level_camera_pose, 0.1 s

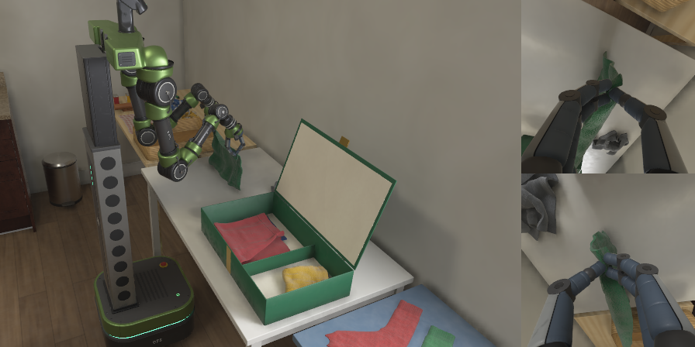R -83 970 2027, 5 100 3, -95 6 -31, 0, tips 0 -11 143, 12 2 145, -12 3 145. L -214 958 2285, 4 100 2, 71 -4 70, 0, tips 0 10 144, 12 -3 147, -12 -3 146. Base. Camera 1185, 2 47 88, 100 -5 0
R479743757505600503405506469000t500500500i500500500m500500500 L446740821504600502571496570000t500500500i500500500m500500500 B500500500

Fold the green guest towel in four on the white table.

R485748759503600502405504469000t500526485i500479488m500480488 L452745824503600501571498570000t500473483i500524486m500521488
